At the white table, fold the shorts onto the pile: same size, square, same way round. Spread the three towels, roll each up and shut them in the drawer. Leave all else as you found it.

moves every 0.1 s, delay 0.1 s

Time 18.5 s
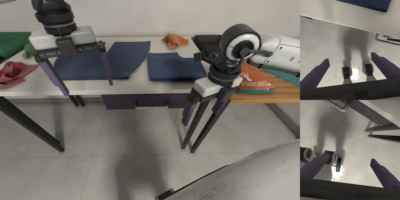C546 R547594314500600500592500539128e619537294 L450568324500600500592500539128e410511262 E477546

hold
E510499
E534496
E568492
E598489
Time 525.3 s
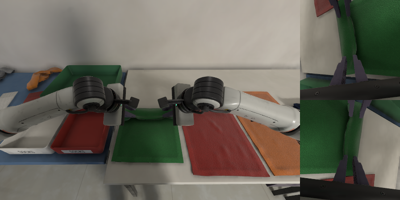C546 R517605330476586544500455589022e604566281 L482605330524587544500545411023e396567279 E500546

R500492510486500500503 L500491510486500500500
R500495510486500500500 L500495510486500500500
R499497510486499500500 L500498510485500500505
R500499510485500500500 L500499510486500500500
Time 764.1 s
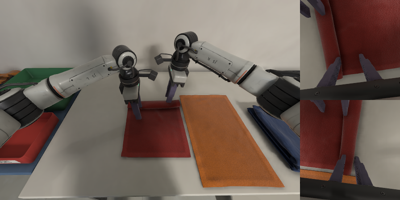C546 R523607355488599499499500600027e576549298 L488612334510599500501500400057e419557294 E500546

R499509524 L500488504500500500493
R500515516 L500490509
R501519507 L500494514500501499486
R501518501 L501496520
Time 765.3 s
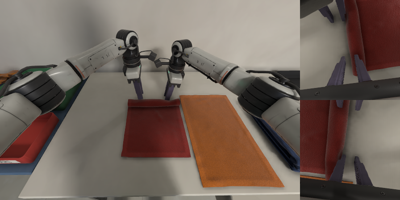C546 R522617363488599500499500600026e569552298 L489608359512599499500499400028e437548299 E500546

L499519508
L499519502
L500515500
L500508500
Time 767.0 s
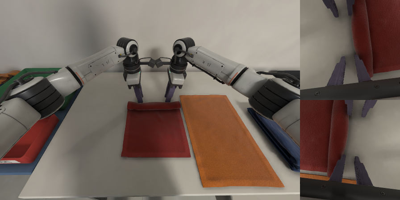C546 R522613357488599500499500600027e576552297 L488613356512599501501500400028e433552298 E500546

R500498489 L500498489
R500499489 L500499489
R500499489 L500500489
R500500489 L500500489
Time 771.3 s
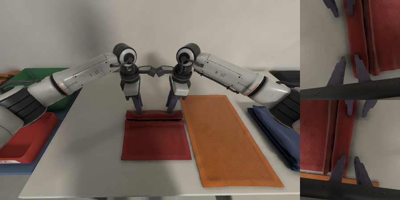C546 R523612340488599499499500600027e588556293 L489612340512599500501500400028e421556295 E500546

R500500509 L500500509
R500500508 L500500508
R500500506 L499500507
R500500505 L500500505
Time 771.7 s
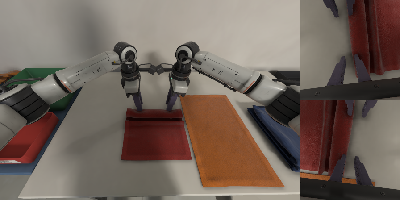C546 R523612344488599499499500600027e586555294 L489612344512599500501500400028e423555296 E500546

hold
hold
hold
R500497500500500500505 L499496500500500500504
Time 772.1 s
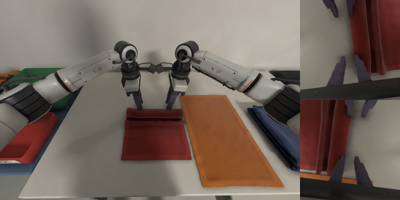C546 R523612345488599500499500600027e585555294 L489612345512599500501500400028e424555296 E500546

R500493500500500500518 L500492500500500500517
R500490498 L500490498
R500490494500499501533 L500491494500500499532
R500492490 L500493490
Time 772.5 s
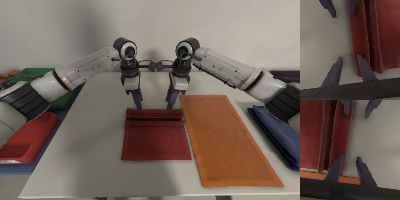C546 R523609345488599500499500600050e585554294 L488609344512599500501500400055e424554296 E500546

R500495487500500501510 L500495487499500499510
R500499486 L500498486
R500501486500500501504 L500501487500500500504
R500502489 L500503489
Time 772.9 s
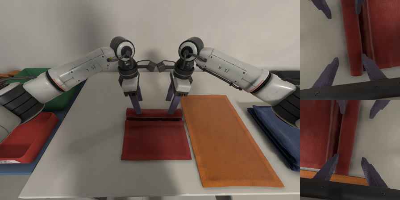C546 R523607339486599500499500600074e589554293 L488607339514599500501500400074e420554295 E500546

R500503492 L500503492
L500502496
R500501499
hold
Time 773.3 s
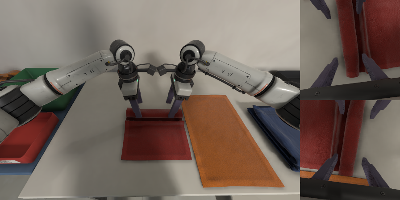C546 R523608336486599500499500600074e591555292 L488608336513599500501500400074e418556294 E500546

hold
R499502499500500499496 L500502499500500500496
R499505499500500499492 L500505498500500499492
R500508498 L500508498
R500510498500500500490 L500510498
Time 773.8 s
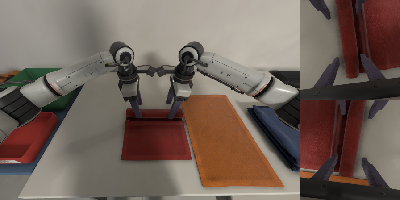C546 R522610336487599500499500600070e591555292 L488610335514599500501500400066e418556294 E500546

R500510499 L500511498
R500510499 L500510499500500500497
R500508499 L500507500
R500506500 L500506500
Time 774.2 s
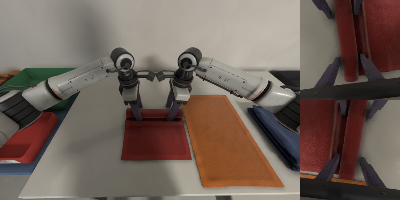C546 R522614335487599500498500600064e591557291 L489614335514599500501500400063e417558293 E500546

hold
R500501500
R500500500500500500490 L500500500500500500491
hold
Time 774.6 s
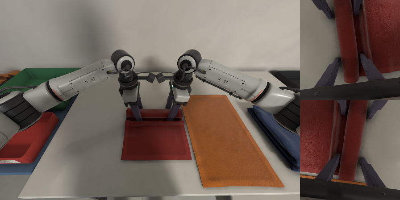C546 R522615335487599500498500600064e591558291 L489615335514599500501500400054e417559293 E500546

hold
hold
R500500500500500500493 L500500501500500500493
R500500501
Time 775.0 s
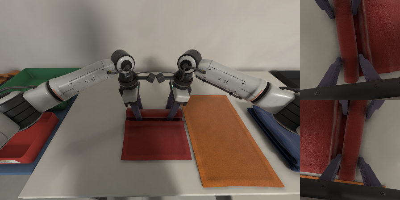C546 R522615335487599500499500600046e591558291 L489615335514599500501500400047e417559293 E500546

R500500502500500500496 L500500502500500500496
R500500503 L500500504
R500500504 L500500505
R500500505 L500500505
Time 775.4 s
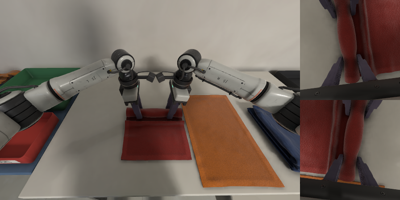C546 R522615336487599500499500600043e591558291 L488615336514599500501500400043e418559293 E500546

R500500506 L500500505
R500500508 L500500507
R500500510 L501499509
R500500511 L500500511
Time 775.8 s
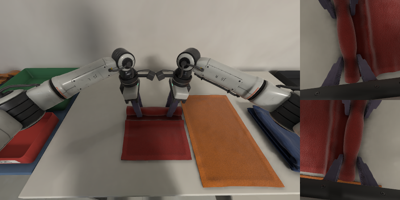C546 R522615339487599500499500600043e589557292 L489615339514599500501500400043e419558294 E500546

R500500511 L500500512
R500500511 L500500511
R500500510 L500500510
R500500508 L499500509
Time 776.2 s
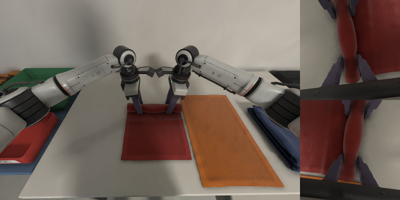C546 R522615344486599500498500600043e587557293 L489615344514599500501500400043e422557295 E500546

R500500506 L500500506
R500500504 L500500503
hold
hold
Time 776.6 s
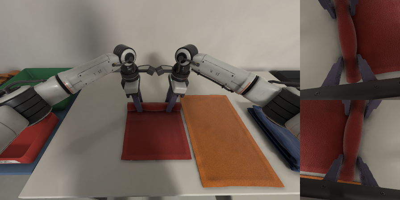C546 R522615346487599500499500600043e585556294 L488615346514599500501500400043e424557296 E500546

L500500500
R500500500500500500510 L500500500500499500510
R500500500500501500500
R500500500500501501517 L500500500500500501517
R500500498 L501501498
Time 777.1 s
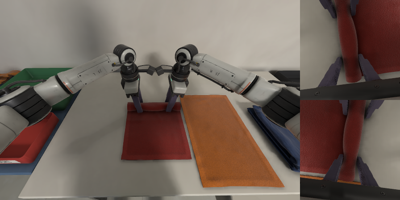C546 R522615346486599500499500600051e585556294 L488615346514599500502500400060e424557296 E500546

R500501495 L501501496
R500501494 L500501494
R501500494 L499500493
R500499492 L500499492
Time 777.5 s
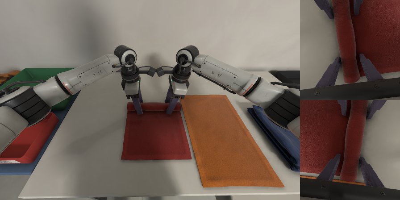C546 R522615344486599500499500600060e586557293 L489615344513599500501500400060e423557295 E500546

R500497491 L500497491
R500495491 L500495491
R500494491 L500494491
R500494491 L500494491
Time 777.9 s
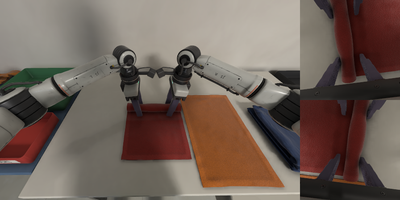C546 R522614341486599500499500600060e589557292 L488614340513599500501500400060e421557295 E500546

R500494491 L500494492
R500495491 L500495492
R500496491 L500495491
R500497490 L500497490
